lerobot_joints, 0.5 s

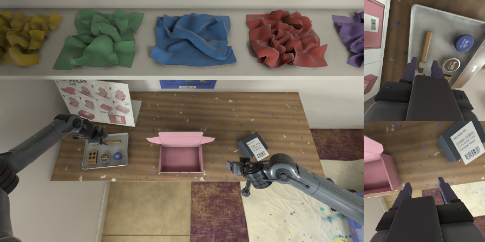R joints 10 64 -51 129 -56 -55 122, 288 -263 180, 27 1 -96, 1 -100 0, 70. L joints 47 53 -84 66 -54 -10 14, 433 454 66, 0 0 -100, -99 -11 0, 41. Torso joints 730. Base. Camera 216 0 937, 36 0 -93, 0 -100 0
{"right_j1.pos": 9.7, "right_j2.pos": 63.9, "right_j3.pos": -51.4, "right_j4.pos": 129.1, "right_j5.pos": -55.9, "right_j6.pos": -55.0, "right_j7.pos": 121.9, "right_grip.pos": 75, "left_j1.pos": 47.4, "left_j2.pos": 53.4, "left_j3.pos": -83.7, "left_j4.pos": 66.2, "left_j5.pos": -53.7, "left_j6.pos": -10.5, "left_j7.pos": 14.2, "left_grip.pos": 43, "t1.pos": 729.9, "forward.pos": 0.0, "left.pos": 0.0, "turn_left.pos": 0.0}

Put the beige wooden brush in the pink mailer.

{"right_j1.pos": 9.6, "right_j2.pos": 63.9, "right_j3.pos": -51.4, "right_j4.pos": 129.0, "right_j5.pos": -55.7, "right_j6.pos": -55.0, "right_j7.pos": 121.8, "right_grip.pos": 75, "left_j1.pos": 44.7, "left_j2.pos": 46.8, "left_j3.pos": -85.1, "left_j4.pos": 54.5, "left_j5.pos": -48.8, "left_j6.pos": -7.3, "left_j7.pos": 9.3, "left_grip.pos": 1, "t1.pos": 730.0, "forward.pos": 0.0, "left.pos": 0.0, "turn_left.pos": 0.0}
